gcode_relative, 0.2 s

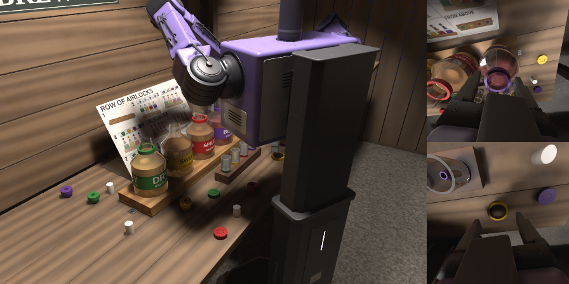R 250 -184 59, -9 -5 -100, 48 -88 0, 78. L 447 -22 195, 0 0 -100, 7 -100 0, 74. Base. Camera -607 601 671, 77 -43 -46, -49 -87 -1

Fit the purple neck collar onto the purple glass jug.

T1 G91 G1 X1.0 Y-0.1 Z-21.9
T2 G91 G1 X0.0 Y-0.2 Z1.0
